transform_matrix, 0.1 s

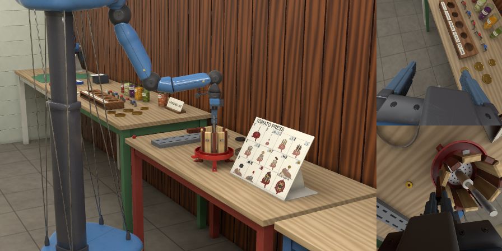R 349 -597 971, 0 1 -100, -83 -55 0, 11. L 460 512 1196, 53 41 -74, 62 -79 0, 94. Base. Camera -2069 -2100 1673, 80 55 -25, 57 -82 0
right matrix: 0.555 -0.832 0.000 0.349 -0.832 -0.555 0.007 -0.597 -0.006 -0.004 -1.000 0.971; gripper: 0.011
left matrix: 0.587 0.615 0.526 0.460 0.456 -0.788 0.412 0.512 0.669 -0.002 -0.744 1.196; gripper: 0.094
base: 0.000 0.000 0.000

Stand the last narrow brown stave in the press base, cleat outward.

right matrix: 0.555 -0.832 -0.002 0.341 -0.832 -0.555 0.007 -0.601 -0.006 -0.002 -1.000 0.968; gripper: 0.000
left matrix: 0.587 0.615 0.526 0.460 0.456 -0.788 0.413 0.512 0.669 -0.002 -0.744 1.196
